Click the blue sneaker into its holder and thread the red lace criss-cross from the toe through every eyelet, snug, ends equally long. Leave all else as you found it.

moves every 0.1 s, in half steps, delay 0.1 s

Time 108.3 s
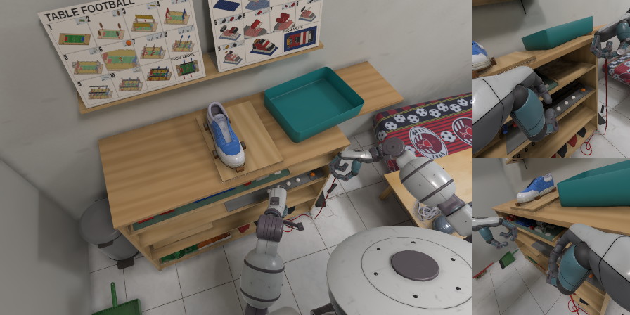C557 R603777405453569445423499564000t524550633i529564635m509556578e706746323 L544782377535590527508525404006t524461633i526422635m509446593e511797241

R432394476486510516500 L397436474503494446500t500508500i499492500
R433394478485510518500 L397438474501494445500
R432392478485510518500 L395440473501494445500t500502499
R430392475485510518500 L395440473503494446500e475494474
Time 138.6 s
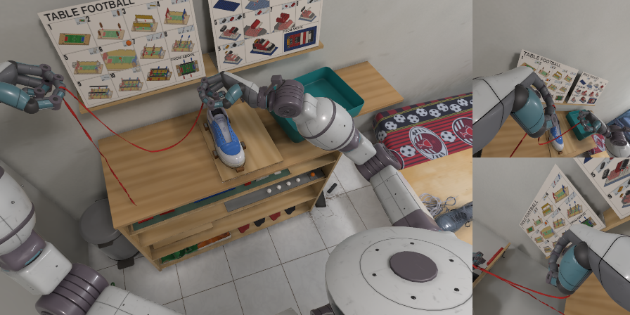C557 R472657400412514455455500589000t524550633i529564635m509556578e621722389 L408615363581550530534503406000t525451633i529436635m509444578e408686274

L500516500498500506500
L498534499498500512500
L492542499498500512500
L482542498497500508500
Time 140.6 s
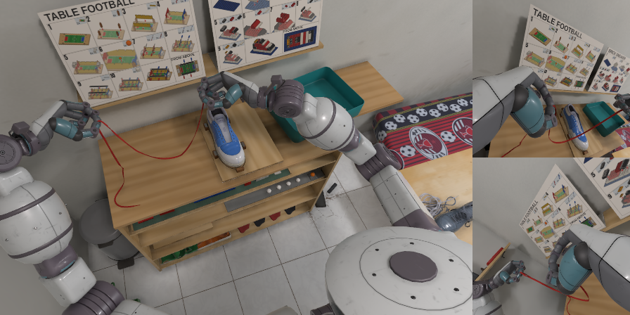C557 R472657400412514455455500589000t524550633i529564635m509556578e621722389 L406662380576558529534503406000t525451633i529436635m509444578e411713268

L573588535495500513500
L574590535495500515500
L574590535495500515500
L575592533494502517500
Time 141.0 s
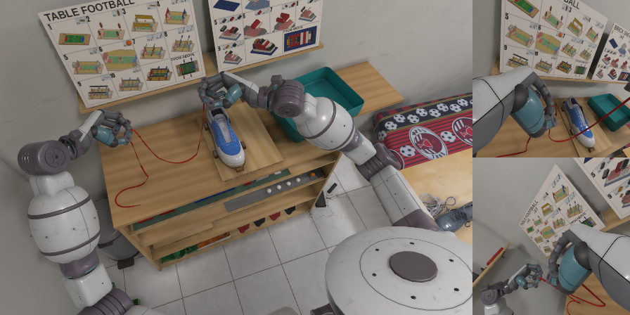C557 R472657400412514455455500589000t524550633i529564635m509556578e621722389 L421681387571565528534504406000t525451633i529436635m509444578e415724266

L575592533496502518500
L574592535496500518500
L574592535493500521500
L574590535491500526500
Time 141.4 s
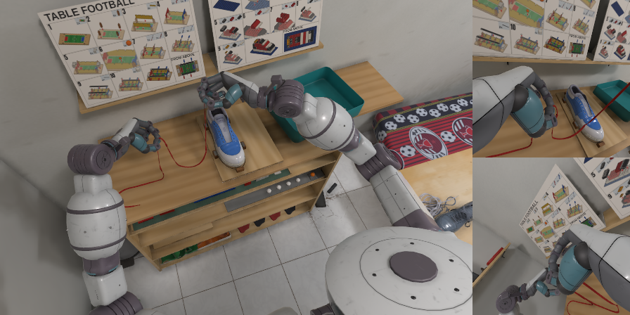C557 R472657400412514455455500589000t524550633i529564635m509556578e621722389 L436701394562574525533504406000t525451633i529436635m509444578e418732266

L576590538492500529500
L574588537492500529500
L563578531493500525500t500498498i500502498m500501504
L551560525494500521500t500504499i499494499m500501507
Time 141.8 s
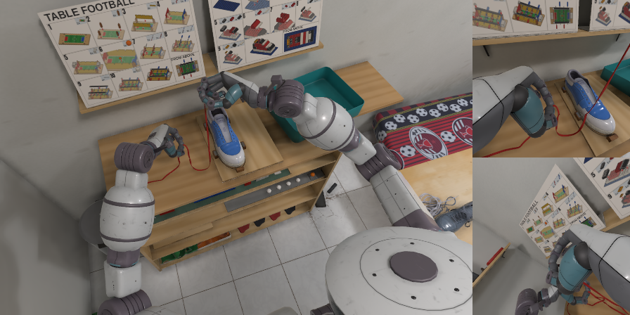C557 R472657400412514455455500589000t524550633i529564635m509556578e621722389 L451720402546586520532504405000t525451633i529436635m509444578e422737270

L529534513t499508500i497488500m500502510
L511512504t500508501i498488501m500500508
Li498492501m500500507
R500500500 Lt500502500i499497500m500500505
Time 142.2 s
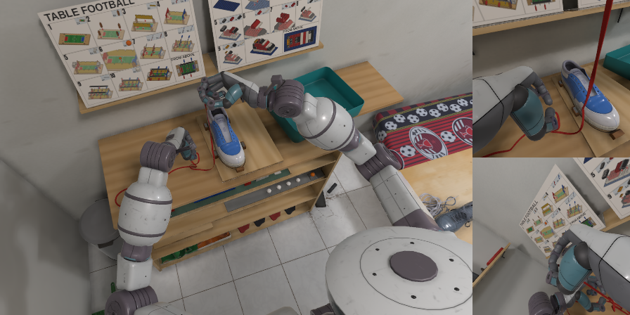C557 R472657400412514455455500589000t524550633i529564635m509556578e621722389 L458729405538591517531505405001t524458633i527426635m509446588e425739273

hold
L499500502499500502500i500501500
hold
hold
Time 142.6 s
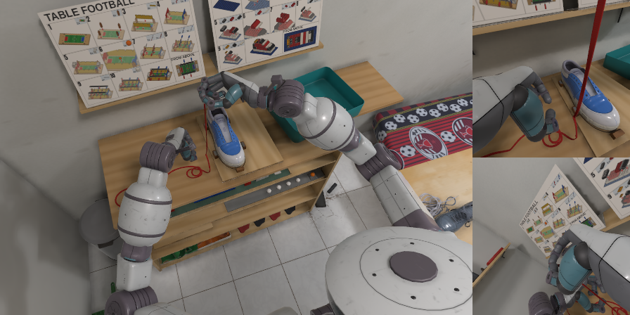C557 R472657400412514455455500589000t524550633i529564635m509556578e621722389 L458729405538591517531505405005t524460633i526423635m509446593e425739273

hold
hold
hold
hold
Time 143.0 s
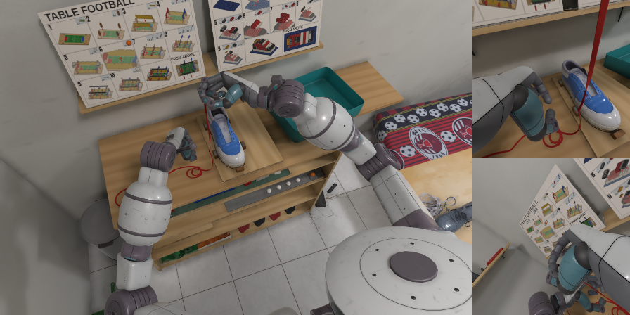C557 R472657400412514455455500589000t524550633i529564635m509556578e621722389 L458729405537591517531505405005t524460633i526424636m509446593e425739273

hold
hold
hold
hold
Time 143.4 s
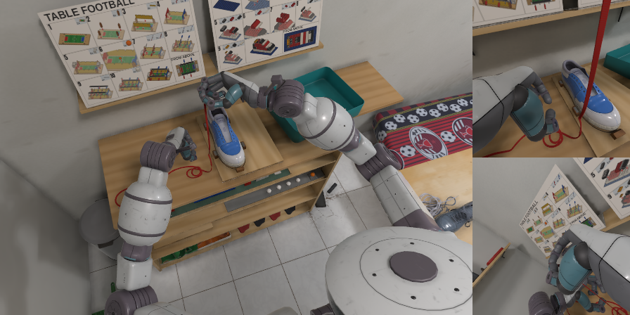C557 R472657400412514455455500589000t524550633i529564635m509556578e621722389 L458729405537591517531505405005t524460633i526424636m509446593e425739273

hold
hold
hold
hold
